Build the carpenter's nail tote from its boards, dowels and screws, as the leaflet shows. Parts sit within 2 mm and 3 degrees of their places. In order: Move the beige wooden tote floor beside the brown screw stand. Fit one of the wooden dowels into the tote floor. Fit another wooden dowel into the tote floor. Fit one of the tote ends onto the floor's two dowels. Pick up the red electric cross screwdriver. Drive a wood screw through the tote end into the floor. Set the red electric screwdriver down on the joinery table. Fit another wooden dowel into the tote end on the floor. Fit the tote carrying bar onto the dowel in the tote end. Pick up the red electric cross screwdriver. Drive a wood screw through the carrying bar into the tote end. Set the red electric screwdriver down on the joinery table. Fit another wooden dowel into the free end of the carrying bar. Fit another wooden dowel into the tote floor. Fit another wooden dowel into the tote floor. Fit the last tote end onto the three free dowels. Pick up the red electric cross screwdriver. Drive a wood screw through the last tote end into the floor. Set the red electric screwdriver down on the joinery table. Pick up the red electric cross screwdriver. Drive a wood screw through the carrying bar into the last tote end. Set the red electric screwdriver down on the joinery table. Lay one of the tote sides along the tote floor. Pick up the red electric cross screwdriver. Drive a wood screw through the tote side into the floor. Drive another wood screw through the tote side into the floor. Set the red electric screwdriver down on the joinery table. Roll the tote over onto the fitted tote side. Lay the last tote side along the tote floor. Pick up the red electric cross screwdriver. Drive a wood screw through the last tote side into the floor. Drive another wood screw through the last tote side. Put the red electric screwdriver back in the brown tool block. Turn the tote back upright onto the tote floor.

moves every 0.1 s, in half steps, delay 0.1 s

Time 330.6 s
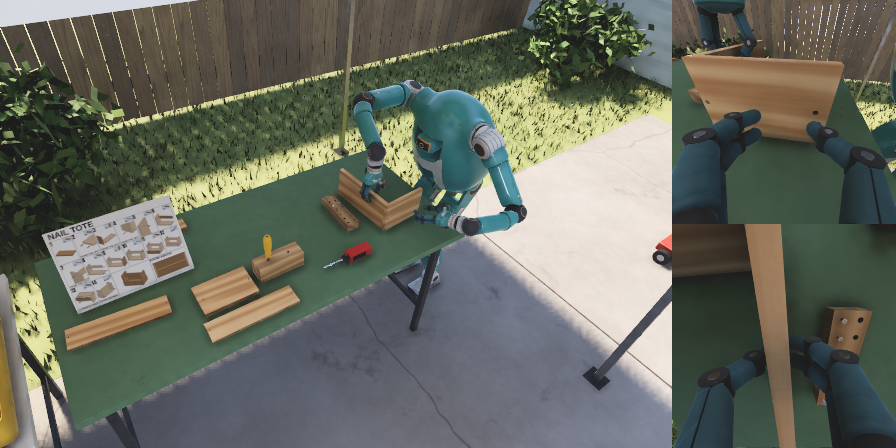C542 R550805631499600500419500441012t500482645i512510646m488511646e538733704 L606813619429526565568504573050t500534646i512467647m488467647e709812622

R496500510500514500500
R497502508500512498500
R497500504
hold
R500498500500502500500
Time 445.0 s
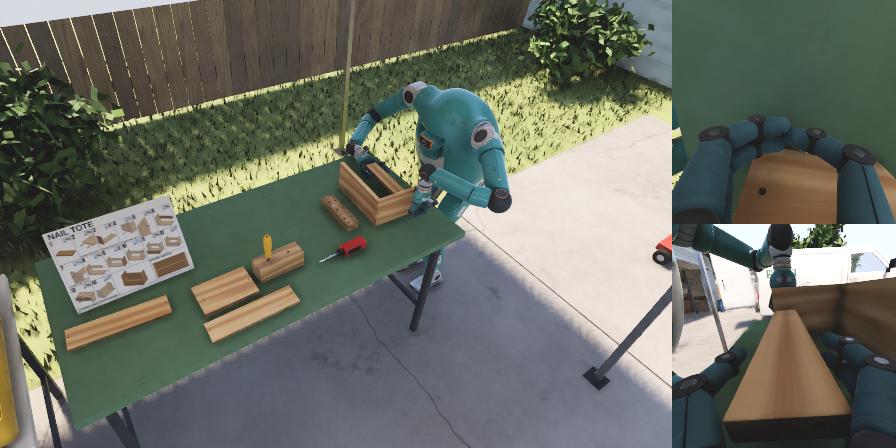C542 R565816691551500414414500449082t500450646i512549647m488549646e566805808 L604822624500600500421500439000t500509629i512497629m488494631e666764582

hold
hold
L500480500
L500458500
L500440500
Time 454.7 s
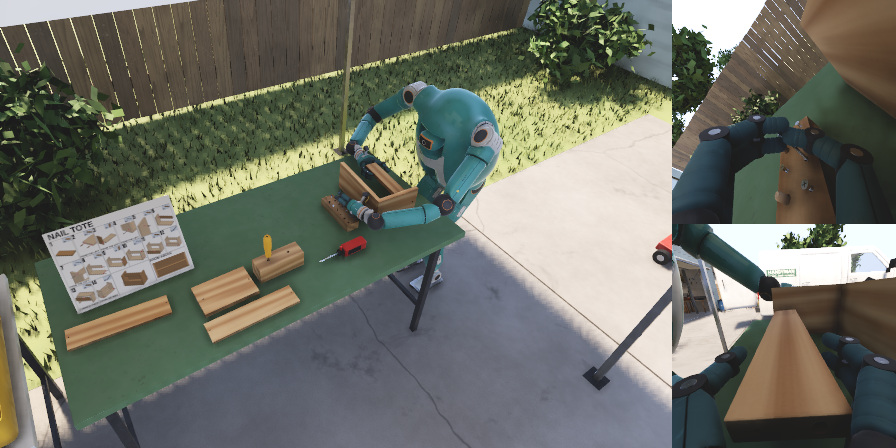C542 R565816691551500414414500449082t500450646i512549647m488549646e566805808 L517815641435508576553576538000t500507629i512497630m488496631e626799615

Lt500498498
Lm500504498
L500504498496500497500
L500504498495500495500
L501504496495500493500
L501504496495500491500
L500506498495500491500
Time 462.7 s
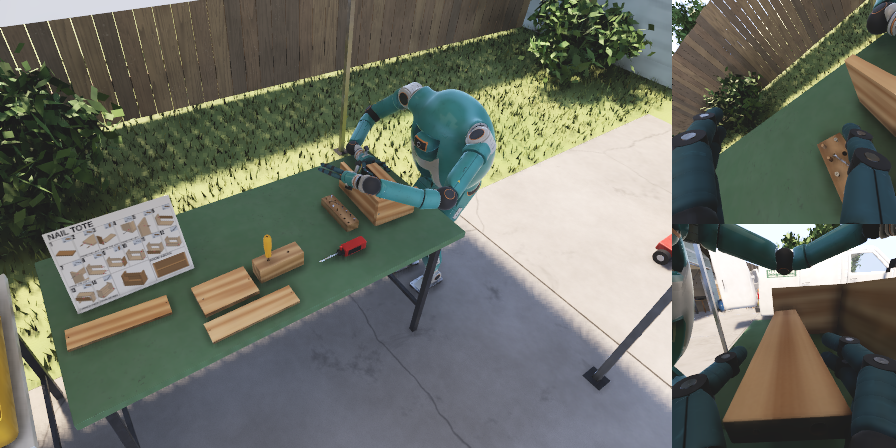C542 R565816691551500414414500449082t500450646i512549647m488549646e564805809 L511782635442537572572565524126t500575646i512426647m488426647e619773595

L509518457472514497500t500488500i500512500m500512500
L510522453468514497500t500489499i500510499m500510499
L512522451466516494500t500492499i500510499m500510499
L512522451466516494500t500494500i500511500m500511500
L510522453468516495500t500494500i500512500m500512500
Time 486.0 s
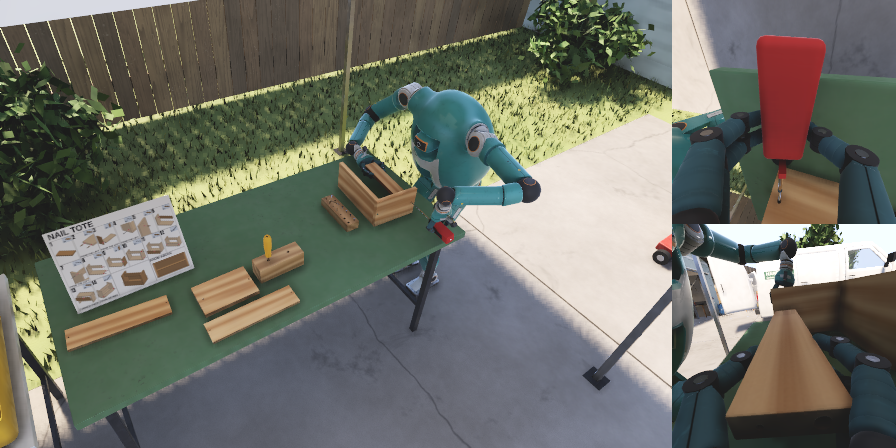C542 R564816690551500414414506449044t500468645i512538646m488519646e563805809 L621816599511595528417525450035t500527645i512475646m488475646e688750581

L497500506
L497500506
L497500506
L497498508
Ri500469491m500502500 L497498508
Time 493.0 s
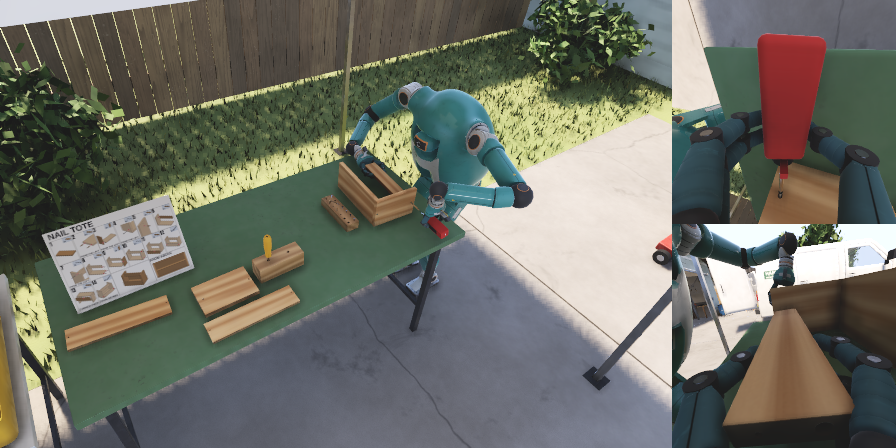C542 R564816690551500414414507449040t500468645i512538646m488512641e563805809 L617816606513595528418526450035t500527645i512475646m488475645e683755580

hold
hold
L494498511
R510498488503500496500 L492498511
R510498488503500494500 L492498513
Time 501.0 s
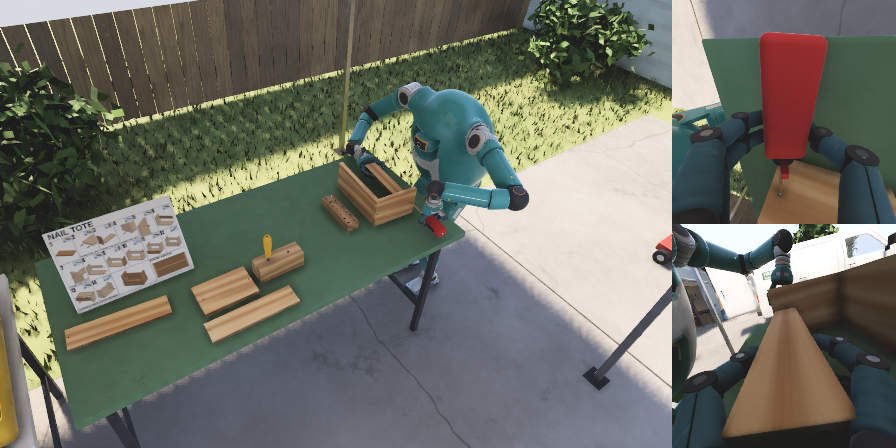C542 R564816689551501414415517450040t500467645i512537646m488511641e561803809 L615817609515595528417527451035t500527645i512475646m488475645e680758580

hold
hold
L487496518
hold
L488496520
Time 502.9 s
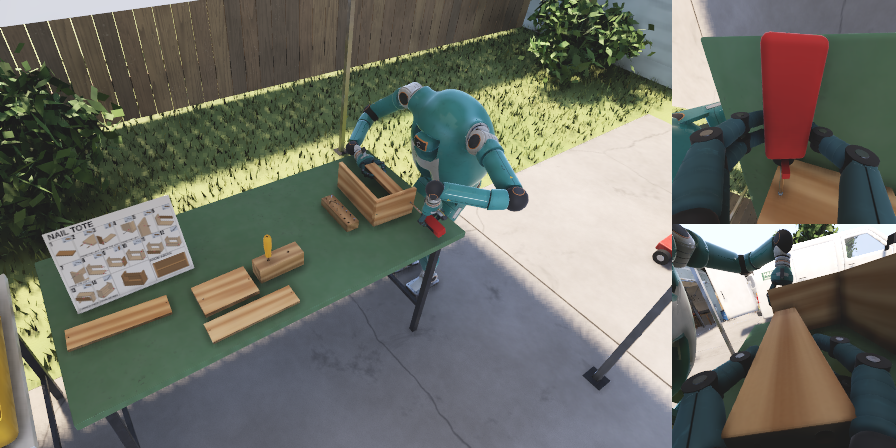C542 R564816689551501414415518450040t500467645i512537646m488511641e561803809 L614817609515595528417527451035t500528646i512475645m488476645e679759580

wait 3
R517496483
hold
hold
R513496484 L489496516
R510498488500500498500 L492496513501500506500
R508498489 L495498507501500504500
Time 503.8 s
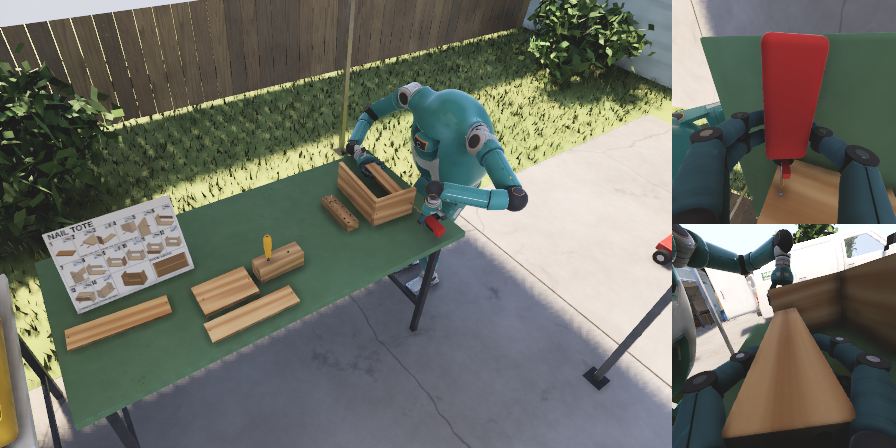C542 R564816689551501414415518450040t500468645i512537646m488511641e561803809 L614817609514595529417527451035t500528646i512475645m488476645e679759580

R507498493 L497498504499502504500
R505500497 L498498500500502502500
R500500500500502500500 L501498496
L506498489498500500500
L511498482
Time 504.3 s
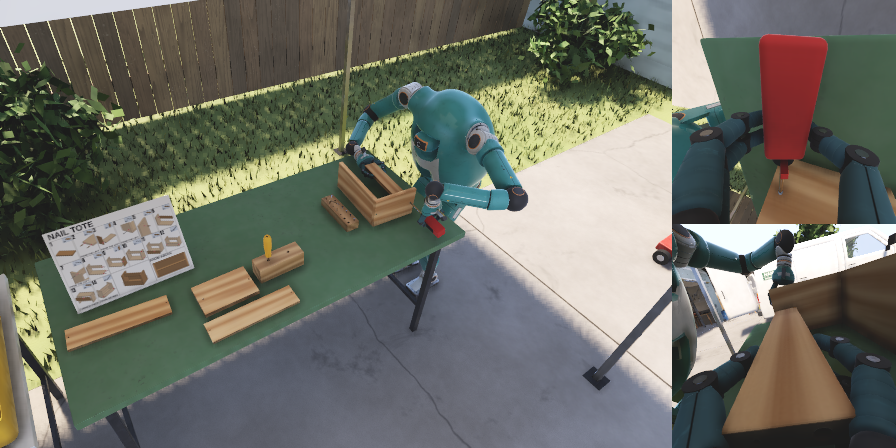C542 R564816689551501414415517450040t500468645i512538646m488512641e561804809 L614817608514595529417528451035t500527645i512475646m488475645e680758580

L514498476
L512498478
L506498487500500502500
hold
hold
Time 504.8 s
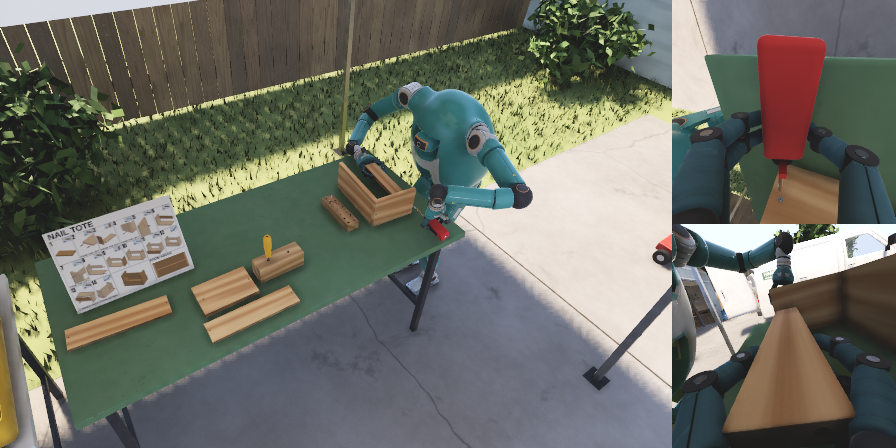C542 R564816689551501414415517450040t500468645i512538646m488512641e561804809 L617817603514595528417527451035t500527645i512475646m488475646e683755580

hold
Rt500514497i500485498m500499500
Rt500499500i500499500m500499500
Rt500499500i500501500m500502500
Rt500498500i500503500m500503500
Rt500497500i500503500m500505500 Lt500459478i500532487m500532487
Rt500493500i500508500m500516502
Rt500482500i500517500m500536504
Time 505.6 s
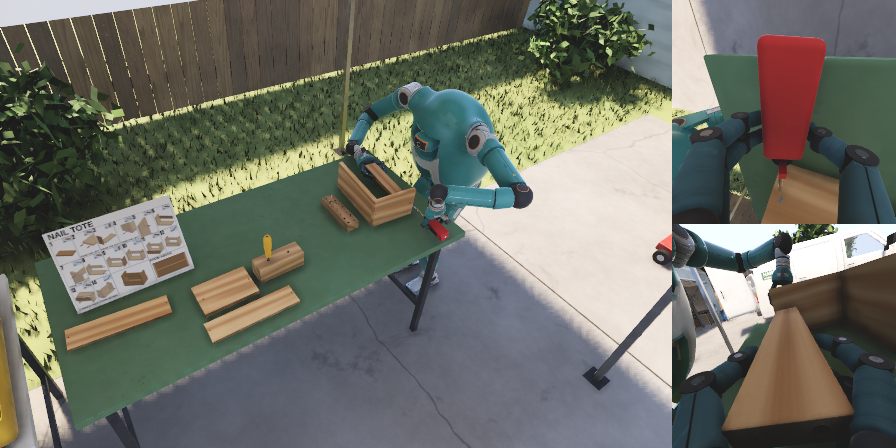C542 R564816689551501414415518450050t500463645i512543646m488517642e562804809 L617817603514595528417527451035t500527645i512475646m488475646e683755580

Rt500486500i500519499m500542502
Rt500492500i500516499m500525502
Ri500504500m500507501
Ri500497500m500497501
hold
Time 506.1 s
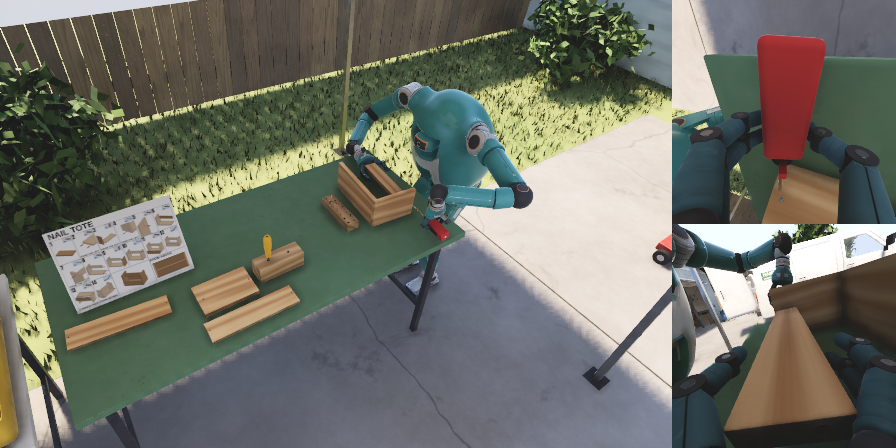C542 R564816689550501414415518451088t500450645i512560646m488551647e562804809 L617817603514595528417527451035t500527645i512475646m488475646e683755580

Ri500496500
Ri500497501
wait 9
Ri500501500
hold
hold
Li500533486m500533486
Ri500500499
hold
hold
R491500517 L505480493
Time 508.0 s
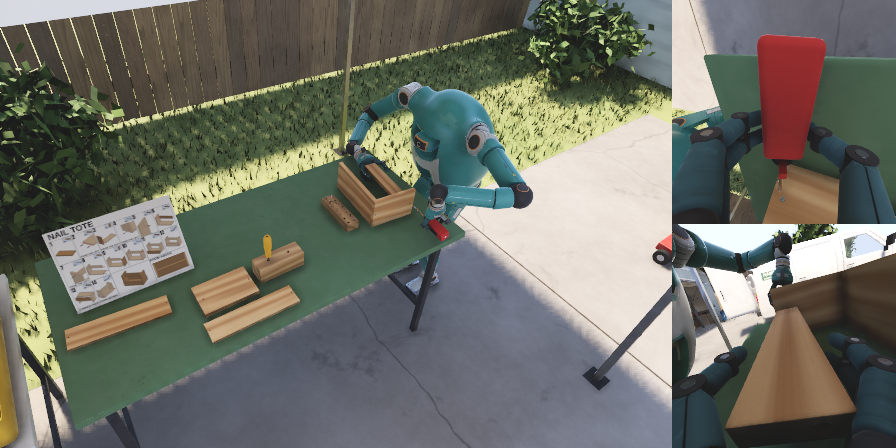C542 R564816689550501414415518451086t500450645i512556646m488549647e562804809 L617817603514595528417527451035t500527645i512475646m488475646e683755580

R480500535i500501500e502482523 L509458485
R471500552i500499500 L509434483
R468498557i500497500 L506420487
R466488559i500495500 L503406492
R466476557i500494501e518482527 L502404498
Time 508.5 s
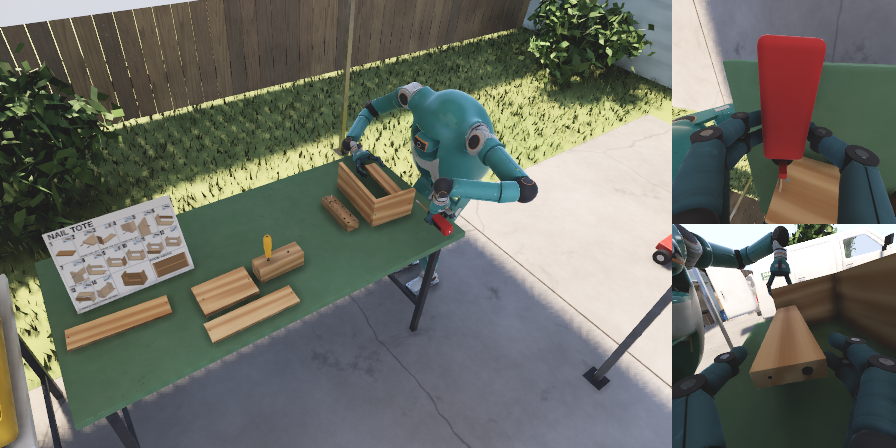C542 R558815700550501414415518451085t500450645i512554646m488549647e564798816 L619802600514595528417527451035t500527645i512475646m488475646e685745581

R471454550e518484523 L500420500
R479440539e517486521 L500446500
R488442522i500499500e506486515 L500472500
R495454507
R498474500
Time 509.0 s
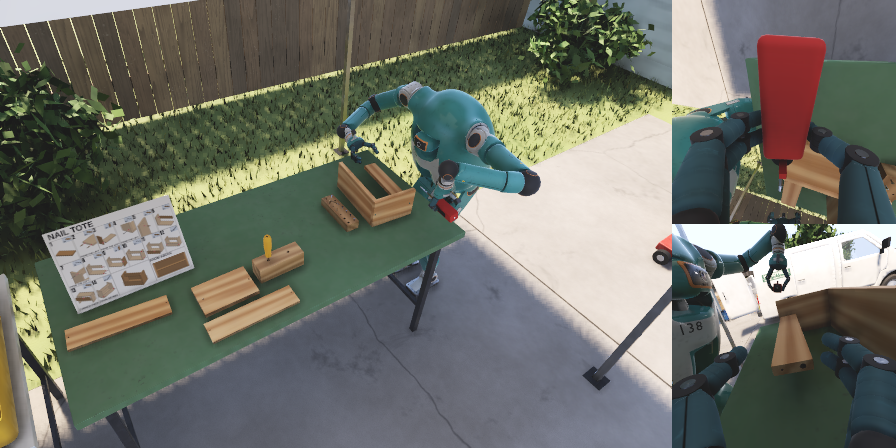C542 R552803711550501414415518451082t500450645i512549647m488549647e566793822 L619787600514595528417527451035t500527645i512475646m488475646e685741581

R500492500
hold
R500500500
Lt500460479
B498496497
B496490493
B493483488
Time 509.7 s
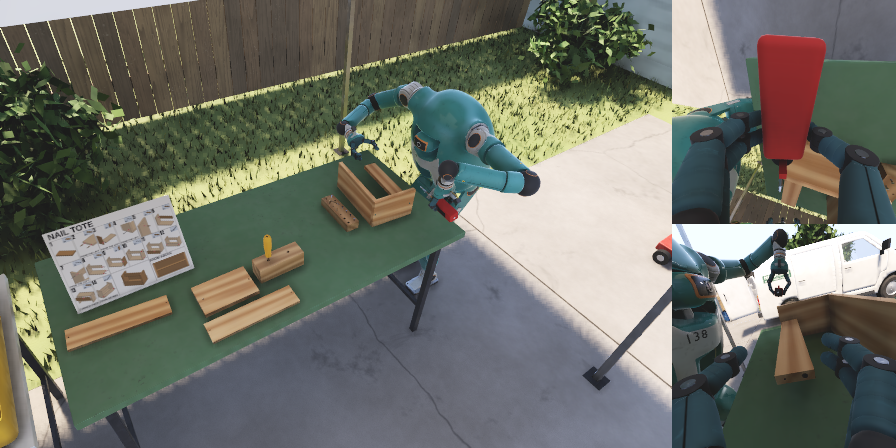C542 R551801712550501413415518451082t500450645i512549647m488549647e567793824 L618787601514595528417527451035t500527645i512475646m488475646e683741583

B490477483
B487472479
B486469476
B485467475
B485467475
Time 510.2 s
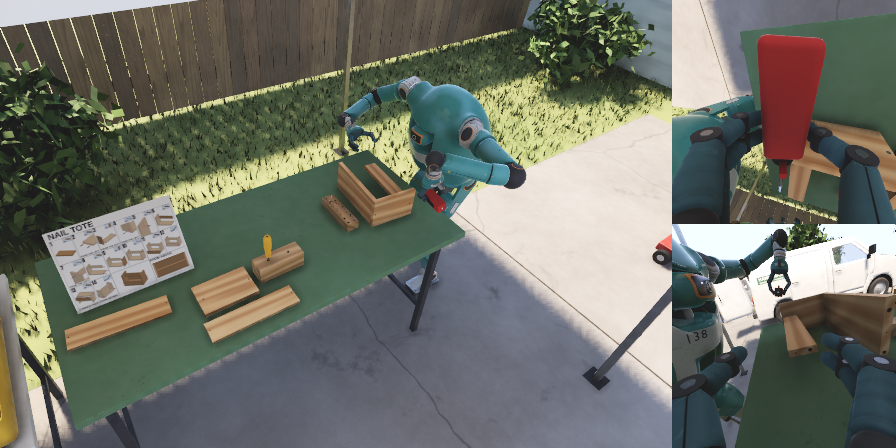C542 R549801734543501410411518457082t500450645i512549647m488549647e573793847 L608787619516595527414527457035t500527645i512475646m488475646e670741596

B485468476
B486470478
B489474481
B492480485
B494487490
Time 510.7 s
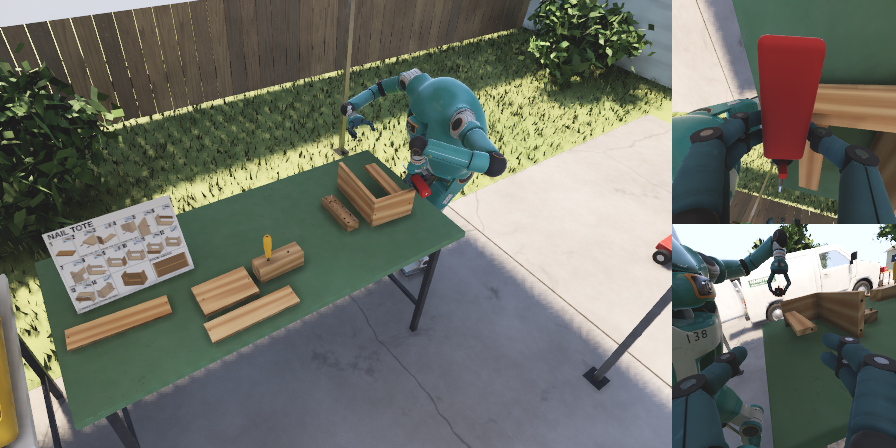C542 R549801760536501407408517465082t500450645i512549647m488549647e581793868 L597787640518595525410527465035t500527645i512475646m488475646e658741611

B497494495
B500497497
B502494495
B503487490
B504480484
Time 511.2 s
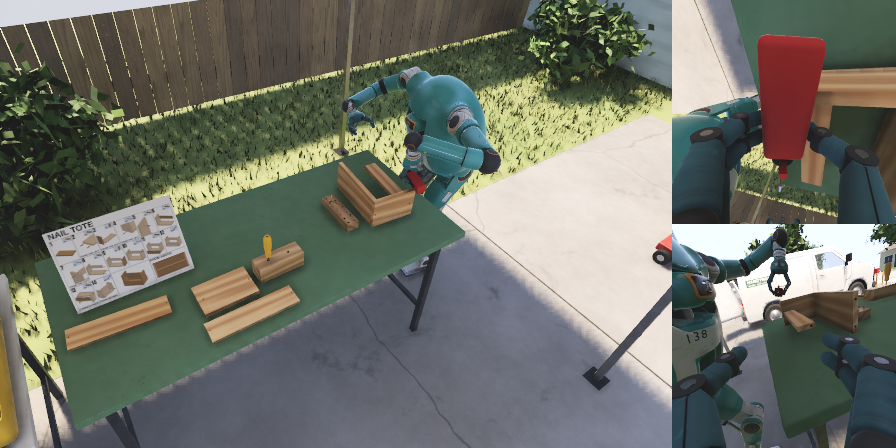C542 R548800765534501406407518467082t500450645i512549647m488549647e583793873 L594787644519595525410527467035t500527645i512475646m488475646e654741615

B505475480
B506471476
B506468473
B506465472
B507464471
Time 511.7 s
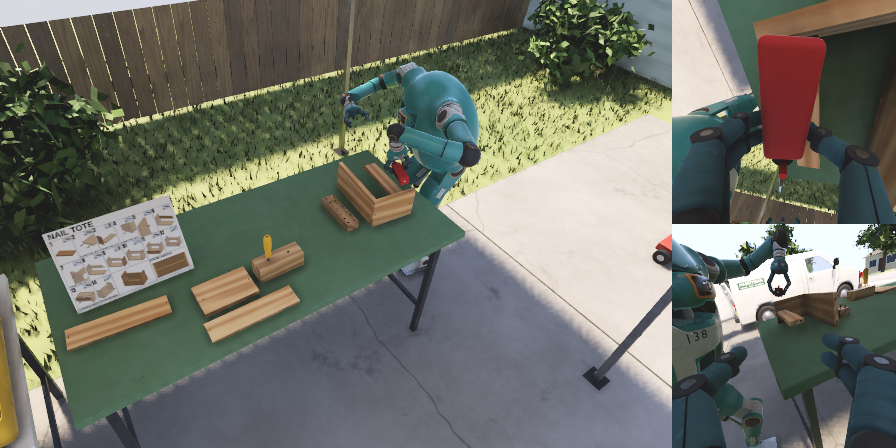C542 R541801787525501403405518475082t500450645i512549647m488549647e585793892 L576787662521595524407527475035t500527645i512475646m488475646e632741628

B507465471
B507467472
B506469475
B505472478
B504477481
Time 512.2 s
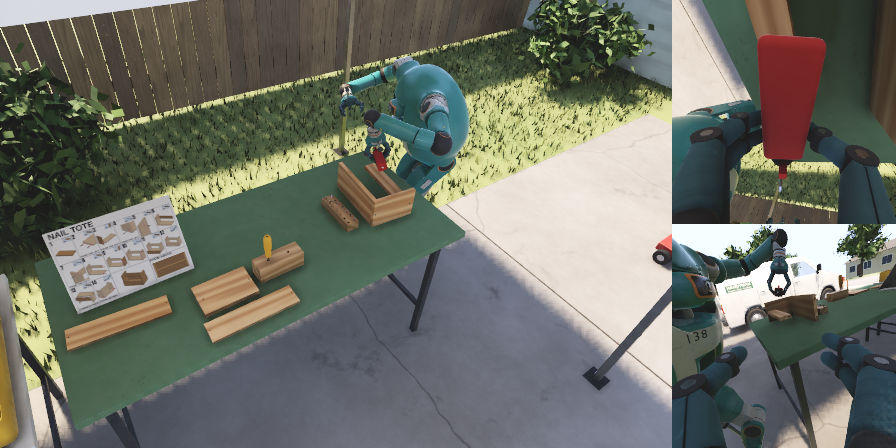C542 R535801813515501401403518485082t500450645i512549647m488549647e590793912 L557787685523595521405527484035t500527645i512475646m488475646e610741645

B504483485
Lt500460480i500533485m500533485 B503489490
B502495496
B504496496
B512490489
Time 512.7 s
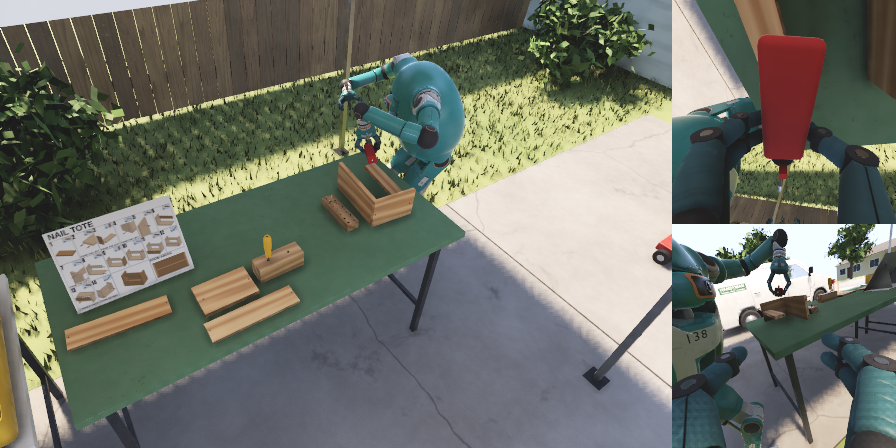C542 R533801823511501401402518489082t500450645i512549647m488549647e591793919 L550787695524595520404527488035t500527645i512475646m488475646e602741651

B522481479
B530473472
B535469468
B536468467
B534470468
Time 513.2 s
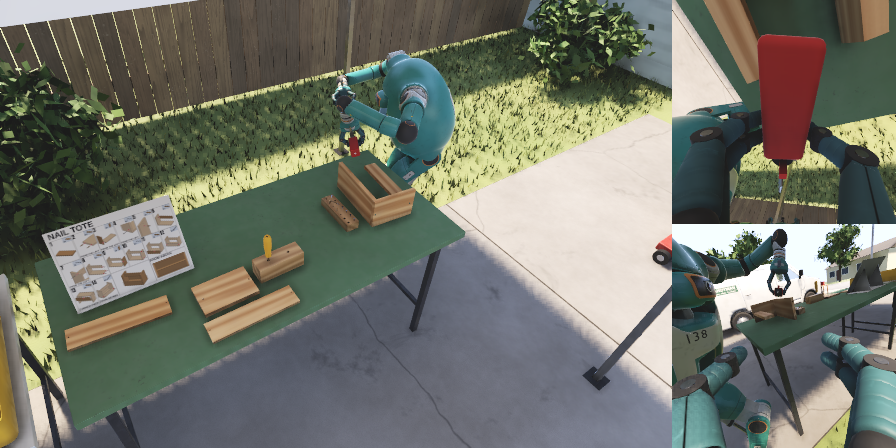C542 R521801841502501400402518498082t500450645i512549647m488549647e587793933 L526787712526595518404527497035t500527645i512475646m488475646e571741665

B529475472
B521482479
B511490489
L505498495500500500500
hold
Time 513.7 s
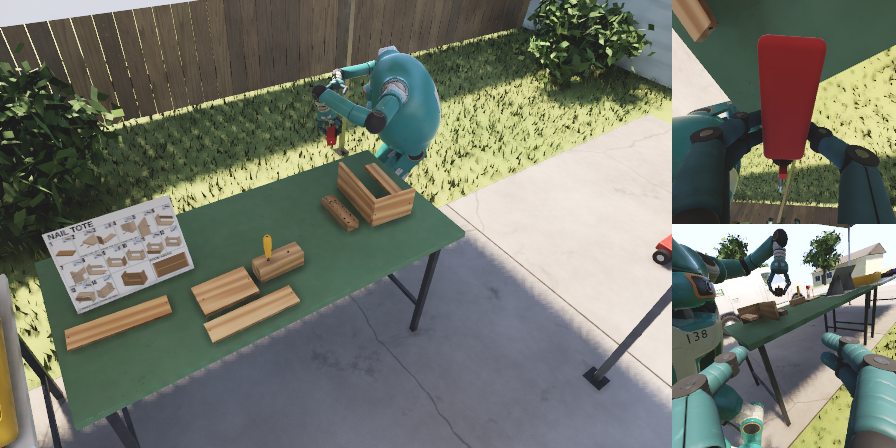C542 R512801858494501400402518506082t500450645i512549647m488549647e585793942 L507787729528595516404527504035t500527645i512475646m488475646e552741676

hold
hold
hold
hold
hold
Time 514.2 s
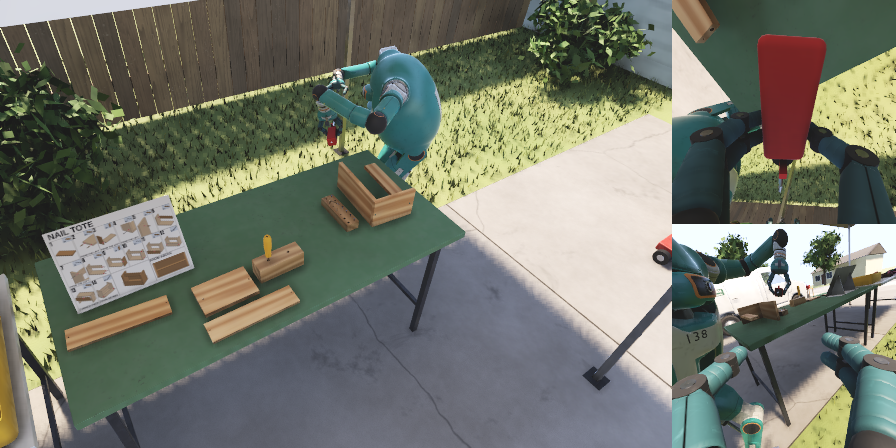C542 R512801857495501400402518505082t500450645i512549647m488549647e586793942 L508787728528595516404527504035t500527645i512475646m488475646e552741676

L492504485498488502500
L483512471496476501500
L478516462495468503500
L476516459495466503500
L477516457495464503500
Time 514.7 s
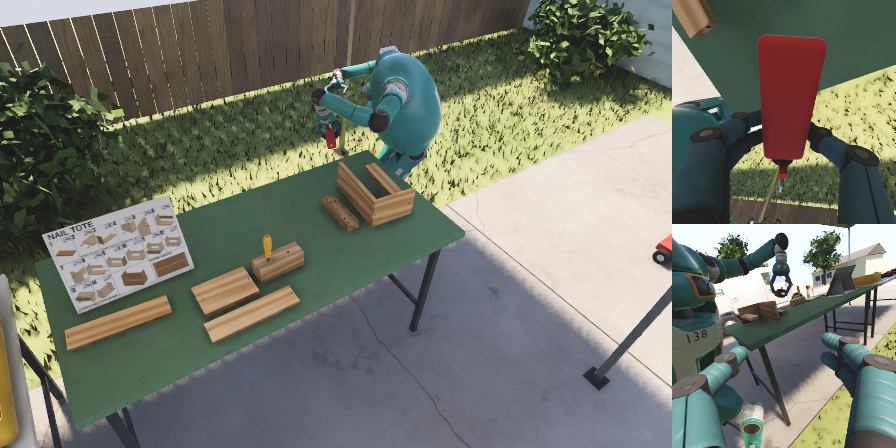C542 R512801857495501400402518505082t500450645i512549647m488549647e586793942 L504790721523596518404526486035t500527645i512475646m488475646e557737675

L477518457495464503500
L477518457493464503500
L476518459493464503500
L476516459493464503500
L477516457495464503500
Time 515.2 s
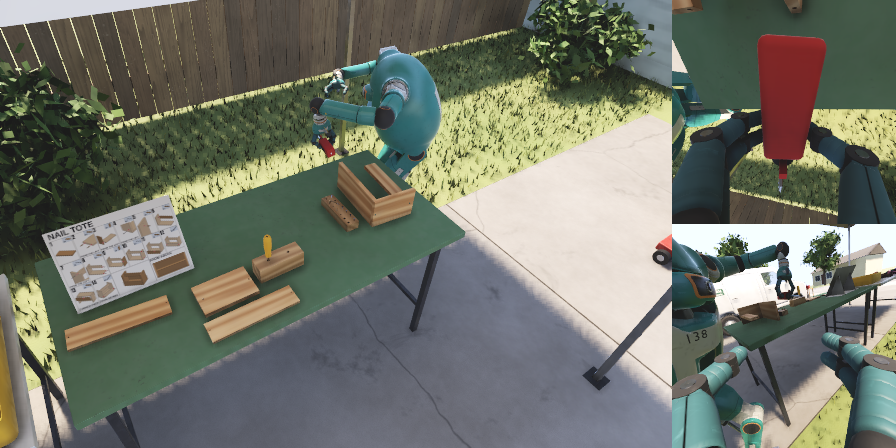C542 R512801857495501400402518505082t500450645i512549647m488549647e586793942 L498795710514597520414522454035t500527645i512475646m488475646e560733675

L477518457495464503500
L476518459493464503500
L476516459493466503500
L476516459495466503500
L476518459495464503500
